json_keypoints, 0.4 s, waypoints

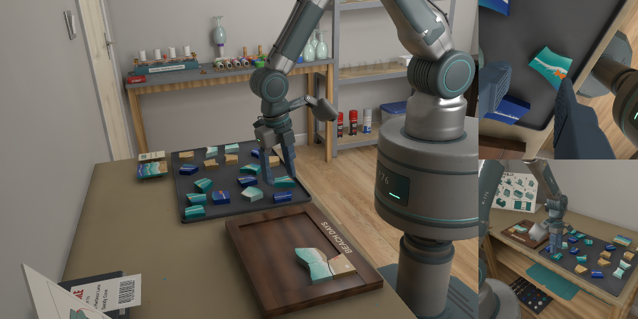R 472 -14 48, -20 -3 -98, -97 -12 20, 53. Base. Camera 856 878 515, -25 -88 -40, -95 30 -8
{"arm": {"points": [495.8, -9.7, 165.5, 507.7, -9.4, 40.7, 437.1, -18.2, 55.1]}, "base": [0.0, 0.0, 0.000]}

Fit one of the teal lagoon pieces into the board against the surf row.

{"arm": {"points": [485.2, -30.7, 166.3, 497.0, -31.3, 41.5, 425.9, -34.0, 55.9]}}
